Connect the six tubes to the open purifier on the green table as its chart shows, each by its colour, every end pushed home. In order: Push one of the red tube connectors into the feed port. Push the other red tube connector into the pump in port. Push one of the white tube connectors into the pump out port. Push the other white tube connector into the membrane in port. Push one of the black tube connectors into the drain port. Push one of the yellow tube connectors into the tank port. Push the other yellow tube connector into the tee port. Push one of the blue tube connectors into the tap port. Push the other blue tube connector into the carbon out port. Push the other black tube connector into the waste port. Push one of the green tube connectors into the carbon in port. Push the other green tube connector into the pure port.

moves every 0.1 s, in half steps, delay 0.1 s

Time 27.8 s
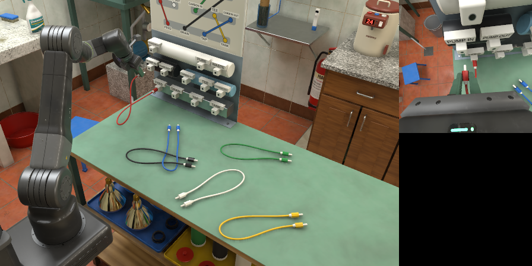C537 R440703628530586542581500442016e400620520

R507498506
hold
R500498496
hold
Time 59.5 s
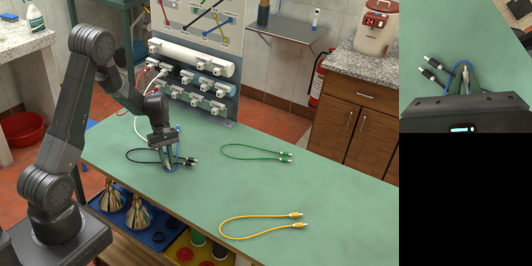C537 R476741520516594469411500455019e427612502

hold
hold
hold
hold
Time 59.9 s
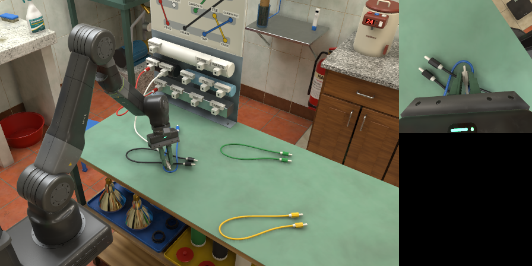C537 R476741520516594468410500455016e427612502

hold
R494478507
R488452518500496500500
R482436534500488500500
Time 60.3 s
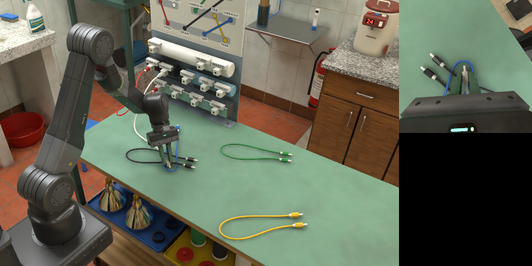C537 R475738521516593468411500455016e427611501

R477432547497480499500
R472436561497466497500
R469442573497452497500
R466446576497448497500
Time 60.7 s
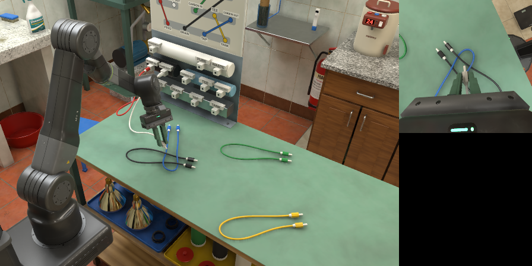C537 R470724533524593471422500437016e418606497

R467448578497446497500
R467448578499446498500
R465450577499446498500
R465450579498446496500
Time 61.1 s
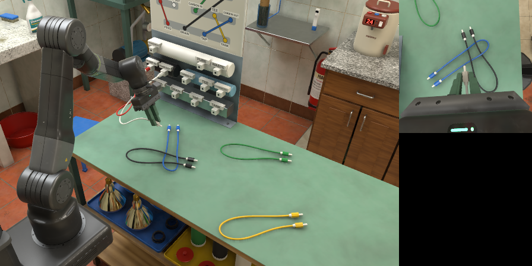C537 R462711553537591483459500409016e408603496

R465450579500444496500
R465450579500444496500
R465448579500446496500
R465450579500446496500
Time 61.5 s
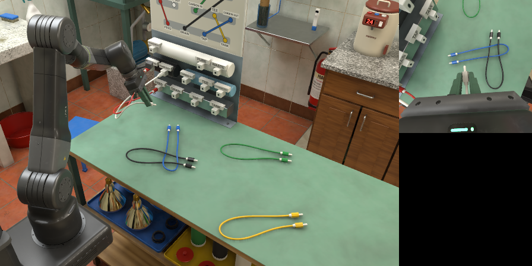C537 R454700571544590499500499400016e402602496

R465450579503446497500
R463448580503446497500
R463448578503446497500
R461450579503446497500
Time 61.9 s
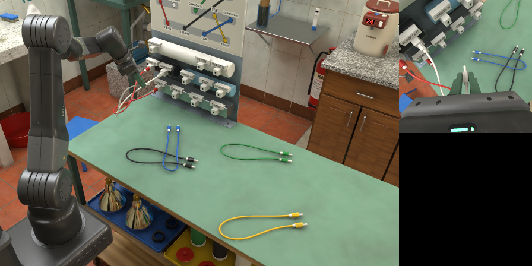C537 R447690587544589516536500407016e399602496

R462450581503446497500
R469454586503446497500
R479458590503450497500
R496472589504462498500
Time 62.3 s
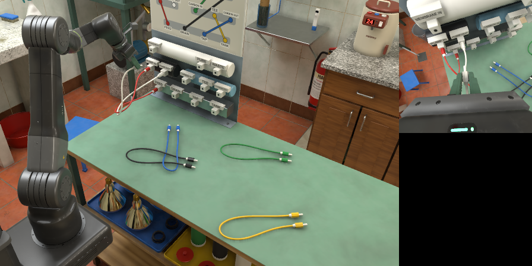C537 R439680606536587534570499429016e398604499

R512484580504474498500
R522496565502486499500
R525502546503494501500
R517502523
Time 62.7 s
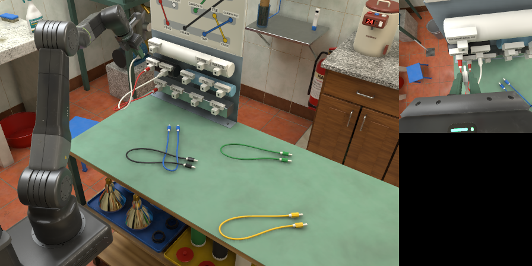C537 R442678623530586540581499442016e400611510

hold
hold
hold
R501498497
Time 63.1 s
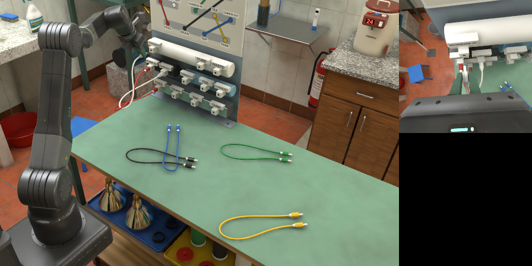C537 R443678625529586541581500442016e401614513

hold
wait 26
R508494507
R516492517
R516496517
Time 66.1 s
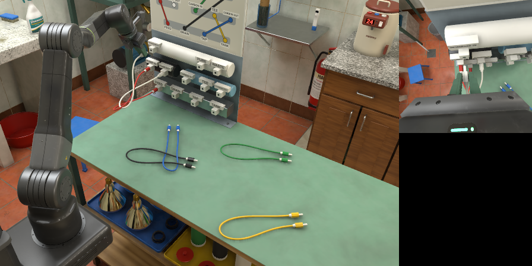C537 R444678627529586541581500442016e402614514

R512496512500500500500
R510496508
R510496507
R508498507
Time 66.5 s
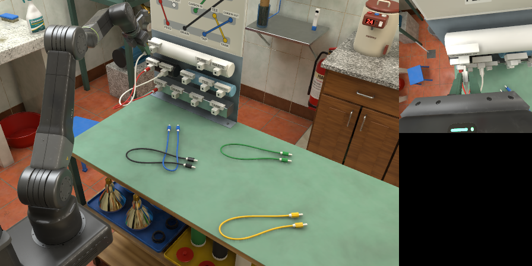C537 R447677630529586541581500442016e403618518

R509498509
R511500510
R513502514502500499500
R514502516
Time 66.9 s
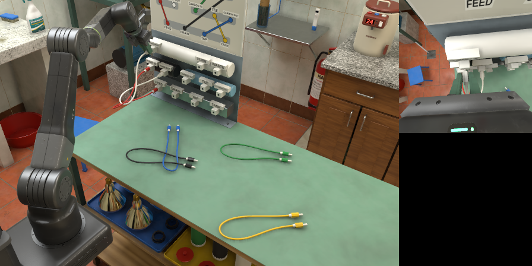C537 R449677632529586541581500442016e404621521

R514502518503500497500
hold
R509502511
hold
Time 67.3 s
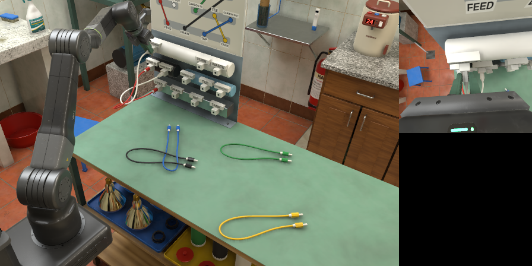C537 R449677633530586541581499442016e405622522

hold
R503500503502500499500
R498498496502500499517
hold
R500498496
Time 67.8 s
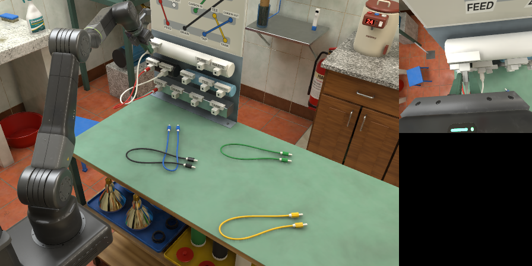C537 R449677633530586541581499442016e404621521

R500498496
hold
hold
R497492493
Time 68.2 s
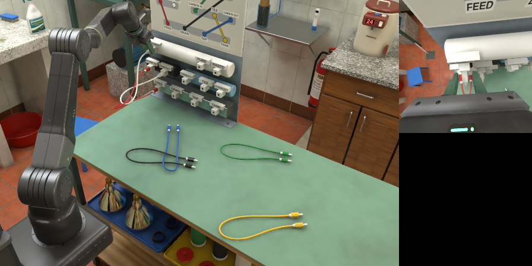C537 R449677633530586541581499442033e404621521

R488474479
R483456462500502500500
R495454434501510502500
R514470415501520502500
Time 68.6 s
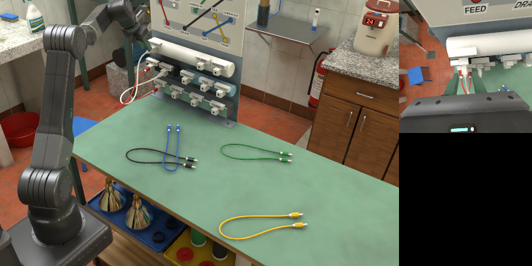C537 R447671627531586541580499440033e403617517

R536506400500530500500
R550540396499536498500
R553558397501540497500
R552562396502540499500
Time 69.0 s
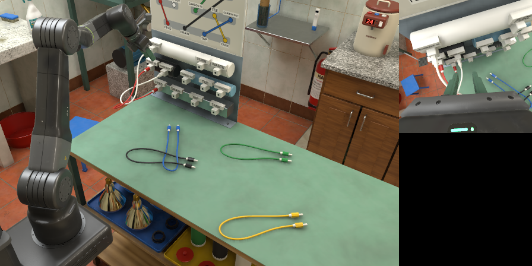C537 R455675606540586533564500423033e403606503

R550564396500538500500
R551564398499538498500
R551566398501540497500
R550566396501540497500
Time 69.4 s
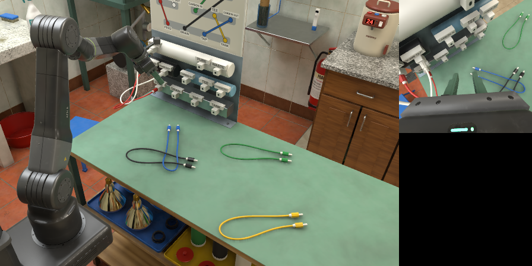C537 R467690584549585520539500408033e405602496

R548564397499538498500
R548564397499538498500
R548564397499540498500
R546566398499540498500
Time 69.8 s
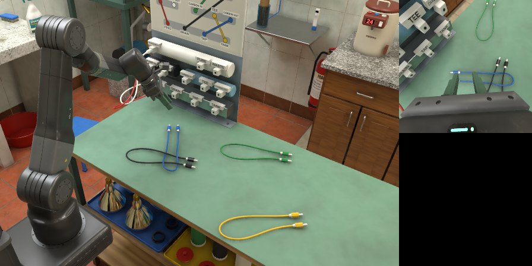C537 R479706559554584503506500400033e412602493

R546566398499538498500
R545562401501536497500
R540554412501534497500
R531544427499528498500
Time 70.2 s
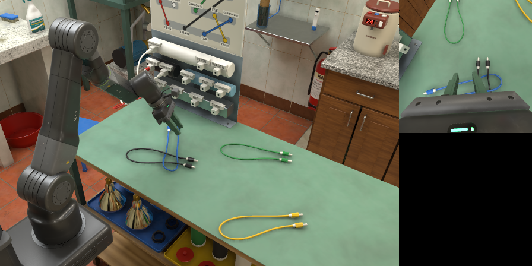C537 R489720538554583488478500402033e420605495

R520530447499520498500
R513520466500512500500
R505510482500506500500
hold
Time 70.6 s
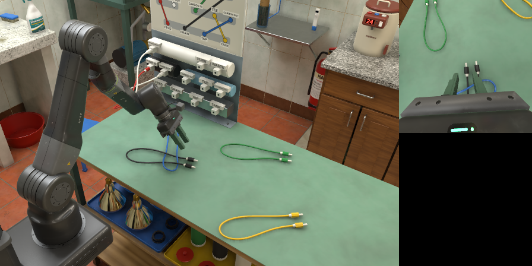C537 R492726530552583482468500405033e424607496

hold
hold
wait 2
R507520497
R515542493
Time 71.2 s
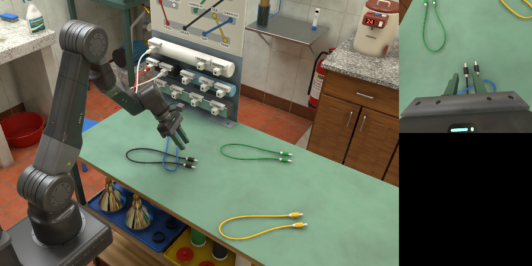C537 R492726530553583482468500405033e424607496

R518550492501498502500
R515544493501498502500
R512534492
R508526494
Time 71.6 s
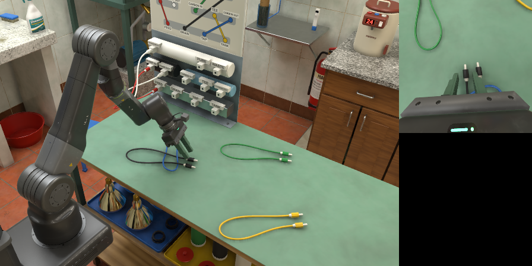C537 R496737528552584482468500405033e430612501

R506524495
R507522497
R504512498
R499502498
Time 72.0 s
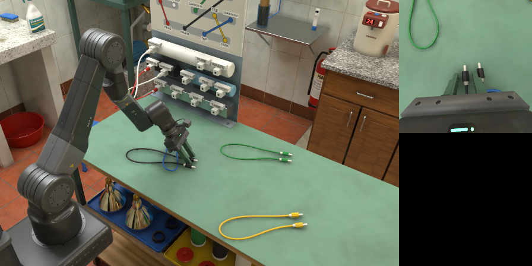C537 R498742528552584482468500405033e434616503

hold
R499498498500500500468
hold
hold
hold
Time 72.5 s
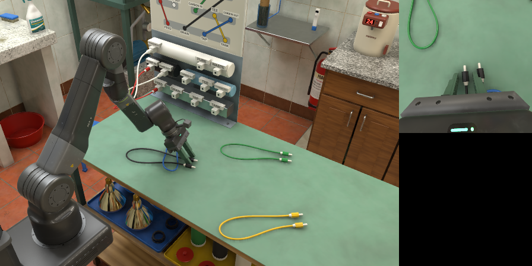C537 R498742528552584483468500405031e434616503

hold
hold
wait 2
R488472503
R477442508500498500500
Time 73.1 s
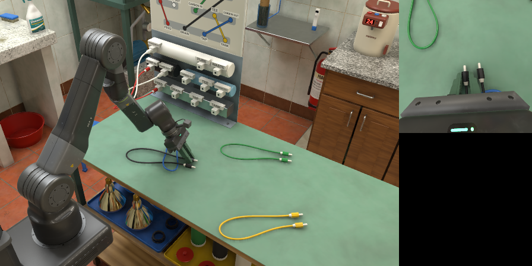C537 R498742528552584482468500405015e434616503

R474420510500494500500
R475410513501490502500
R482394519501482502500
R488384523499472503500
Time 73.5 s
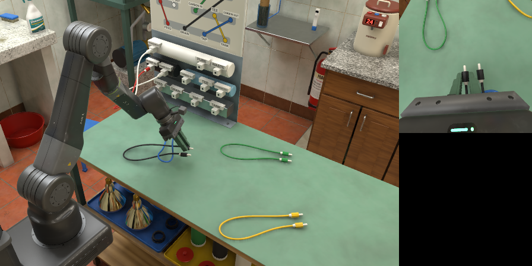C537 R493726530552584485473500404015e424607495

R491378524500470504500
R490376526502470504500
R490378526500468504500
R489378525500466504500
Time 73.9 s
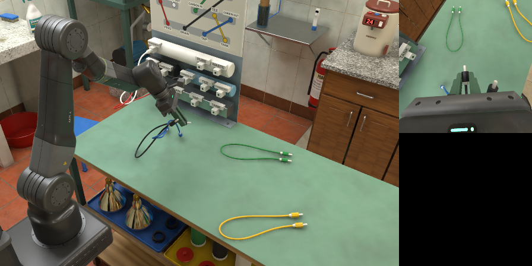C537 R491700536552585497495500400015e413597480

R489376525499468503500
R489376525499468503500
R491378524500468504500
R491378524500468504500
